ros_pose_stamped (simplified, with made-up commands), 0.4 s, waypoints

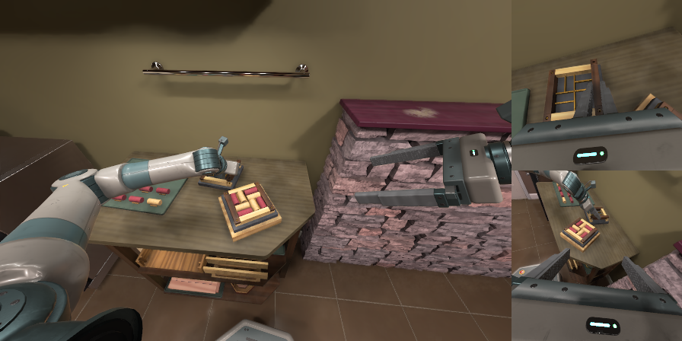R 475 -167 1097, 35 68 -65, 92 -39 8, 128. L 669 257 865, 69 0 -73, 0 -100 0, 17. Base. Camera 137 20 1367, 73 18 -66, 24 -97 0
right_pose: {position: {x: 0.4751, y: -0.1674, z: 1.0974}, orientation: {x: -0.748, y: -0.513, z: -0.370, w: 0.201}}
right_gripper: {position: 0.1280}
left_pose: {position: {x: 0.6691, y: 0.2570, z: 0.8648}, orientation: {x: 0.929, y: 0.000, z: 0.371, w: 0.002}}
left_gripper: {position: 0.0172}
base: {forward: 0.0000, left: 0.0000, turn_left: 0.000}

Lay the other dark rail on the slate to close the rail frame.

right_pose: {position: {x: 0.4758, y: -0.1668, z: 1.0972}, orientation: {x: -0.748, y: -0.514, z: -0.370, w: 0.201}}
left_pose: {position: {x: 0.6695, y: 0.2566, z: 0.8557}, orientation: {x: 0.931, y: 0.000, z: 0.365, w: 0.002}}
left_gripper: {position: 0.0000}
base: {forward: -0.0001, left: 0.0004, turn_left: 0.000}
